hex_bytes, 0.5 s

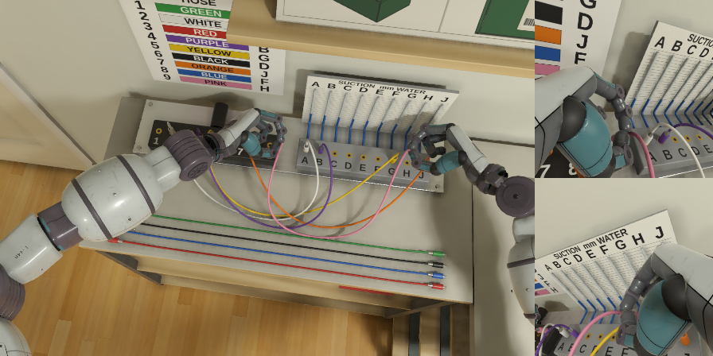R 315 952 418, -84 53 13, 15 0 99, 0, tips 22 49 134, 28 65 137, 9 56 78. L 22 1005 460, 74 66 -12, -14 -1 -99, 0, tips 24 -49 134, 34 -64 136, 9 -56 78. Base. Camera 1094, -1 94 35, 100 1 0

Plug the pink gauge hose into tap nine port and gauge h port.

800800800800800800FFF8008008008008008008008008007817E6844800800800FFF800800800800800800800800800800800800
